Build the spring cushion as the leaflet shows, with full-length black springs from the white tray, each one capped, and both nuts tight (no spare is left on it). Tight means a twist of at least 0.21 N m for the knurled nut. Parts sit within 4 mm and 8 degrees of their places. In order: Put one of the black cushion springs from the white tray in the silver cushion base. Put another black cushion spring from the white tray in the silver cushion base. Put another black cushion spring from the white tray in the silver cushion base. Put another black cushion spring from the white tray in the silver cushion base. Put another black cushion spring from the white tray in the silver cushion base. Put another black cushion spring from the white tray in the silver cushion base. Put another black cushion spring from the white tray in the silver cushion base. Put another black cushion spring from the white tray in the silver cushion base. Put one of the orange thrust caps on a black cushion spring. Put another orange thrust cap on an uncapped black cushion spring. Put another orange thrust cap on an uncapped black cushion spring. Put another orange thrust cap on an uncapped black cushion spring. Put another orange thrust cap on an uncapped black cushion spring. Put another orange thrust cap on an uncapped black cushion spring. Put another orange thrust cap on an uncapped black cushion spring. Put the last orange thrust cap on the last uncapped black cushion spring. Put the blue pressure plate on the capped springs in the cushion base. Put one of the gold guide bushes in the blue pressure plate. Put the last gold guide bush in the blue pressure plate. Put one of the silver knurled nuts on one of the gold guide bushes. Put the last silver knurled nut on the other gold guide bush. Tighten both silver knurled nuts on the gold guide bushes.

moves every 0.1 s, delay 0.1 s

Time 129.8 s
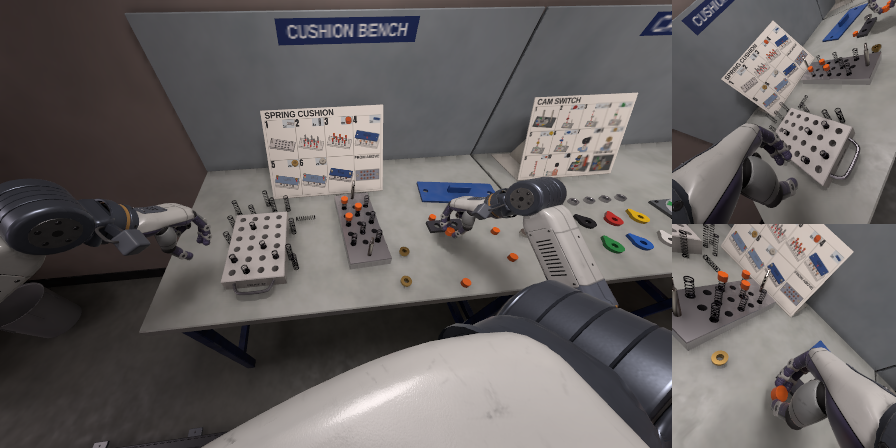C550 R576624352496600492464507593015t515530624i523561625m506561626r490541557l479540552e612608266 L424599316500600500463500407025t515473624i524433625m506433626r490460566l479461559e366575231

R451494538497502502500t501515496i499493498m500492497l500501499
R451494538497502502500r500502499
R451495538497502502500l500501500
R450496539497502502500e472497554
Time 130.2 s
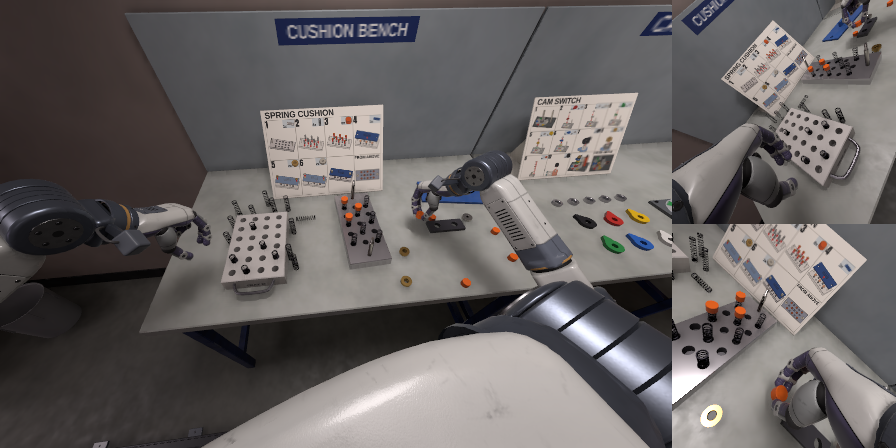C550 R558622366494599487467510594015t515531624i524561625m507561626r490543556l478541551e609603288 L424599316500600500463500407025t515473624i524433625m506433626r490460566l479461559e366575231

R449498539498502502500e462503551
R449499539498502503500
R452501536498502502500
R456502533498502502500
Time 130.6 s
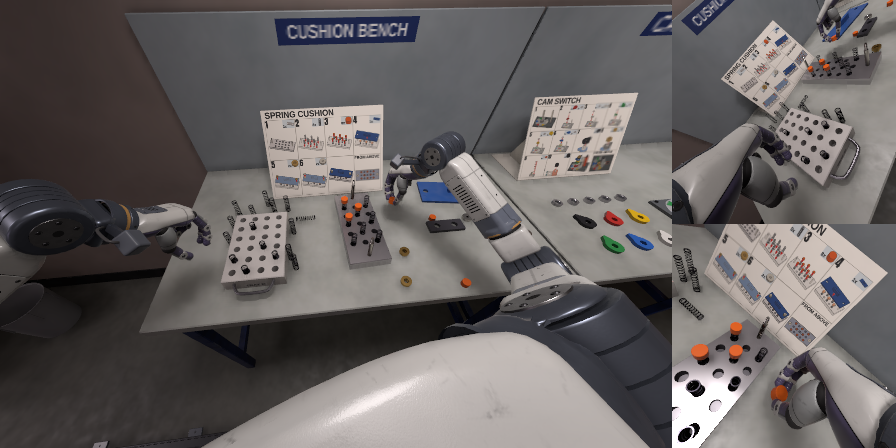C550 R539621380491598483469513594015t515531624i524561625m507561626r490543556l478542551e594604306 L424599316500600500463500407025t515473624i524433625m506433626r490460566l479461559e366575231

R466504525498502501500
R476506517
R487507510
R494504504501500501500
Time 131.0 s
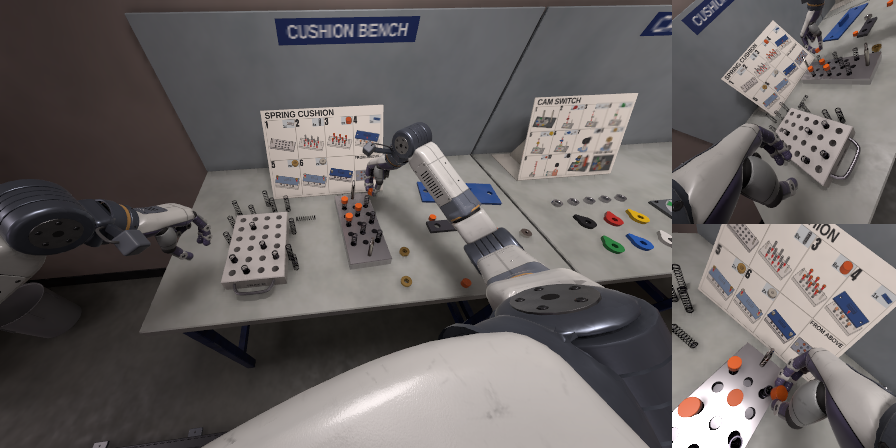C550 R527623389490598481471516594015t515531624i524561625m507561626r490543556l478542551e583604314 L424599316500600500463500407025t515473624i524433625m506433626r490460566l479461559e366575231

hold
hold
hold
hold
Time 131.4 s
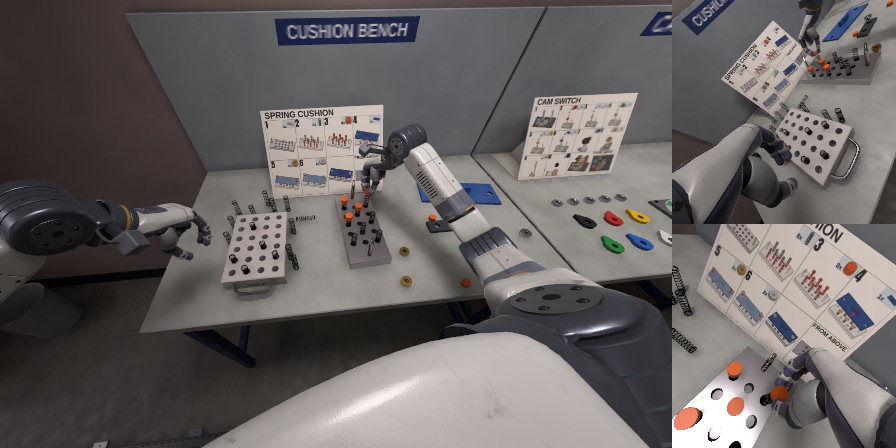C550 R526624390489598481471515594015t515531624i524561625m507561626r490543556l478542551e583605314 L424599316500600500463500407025t515473624i524433625m506433626r490460566l479461559e366575231

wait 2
R500501500
R501502500
R500504499
R499504498
R498503496
